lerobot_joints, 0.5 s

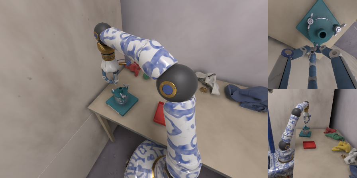R joints -22 26 34 67 -14 91 -111, 414 339 170, 1 1 -100, -96 27 -1, 11, tips 0 -15 146, 11 7 147, -11 7 146. Torso joints 350. Base. Camera 18 163 554, 67 10 -73, 15 -99 0
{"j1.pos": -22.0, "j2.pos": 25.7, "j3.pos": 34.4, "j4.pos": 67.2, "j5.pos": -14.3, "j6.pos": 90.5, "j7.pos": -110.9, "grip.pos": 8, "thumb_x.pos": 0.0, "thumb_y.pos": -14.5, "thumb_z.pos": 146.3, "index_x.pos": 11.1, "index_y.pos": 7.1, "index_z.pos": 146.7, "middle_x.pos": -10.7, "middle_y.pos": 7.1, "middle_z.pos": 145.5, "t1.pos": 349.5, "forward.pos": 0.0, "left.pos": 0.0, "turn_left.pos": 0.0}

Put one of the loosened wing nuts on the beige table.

{"j1.pos": -20.4, "j2.pos": 37.2, "j3.pos": 31.5, "j4.pos": 49.1, "j5.pos": -18.9, "j6.pos": 97.4, "j7.pos": -120.5, "grip.pos": 0, "thumb_x.pos": 0.0, "thumb_y.pos": -4.8, "thumb_z.pos": 142.2, "index_x.pos": 0.1, "index_y.pos": -1.4, "index_z.pos": 140.5, "middle_x.pos": -2.9, "middle_y.pos": 2.0, "middle_z.pos": 141.4, "t1.pos": 349.5, "forward.pos": 0.0, "left.pos": 0.0, "turn_left.pos": 0.0}
